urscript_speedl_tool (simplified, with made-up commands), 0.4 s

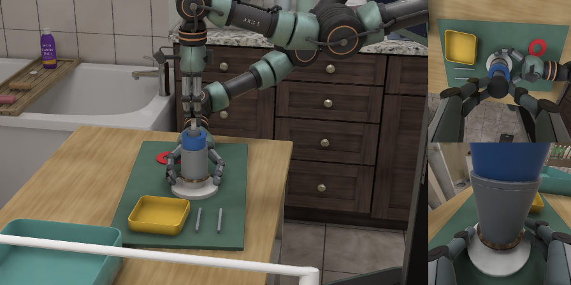R -46 723 1361, -1 41 -91, -99 -11 -4, 84, tips 0 -51 146, 12 49 147, -12 50 147. L -45 547 1360, 0 100 0, 7 0 100, 26, tips 0 21 144, 12 -22 145, -12 -22 146. Base. Camera 757, 0 42 91, 100 0 0

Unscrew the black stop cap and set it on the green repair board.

right: speedl(in_tool([0.000, 0.000, 0.000, 0.00, 0.00, 0.00]), a=5)
right: rq_move(116)
right: set_thumb([0.000, 0.000, 0.000])
right: set_index([0.000, 0.000, 0.000])
right: set_middle([0.000, 0.000, 0.000])
left: speedl(in_tool([0.004, -0.002, -0.005, -0.01, 0.00, -2.11]), a=5)
left: rq_move(233)
left: set_thumb([0.000, -0.005, -0.001])
left: set_index([0.000, 0.004, -0.001])
left: set_middle([0.000, 0.004, -0.001])
set_base([0.000, 0.000, 0.000])
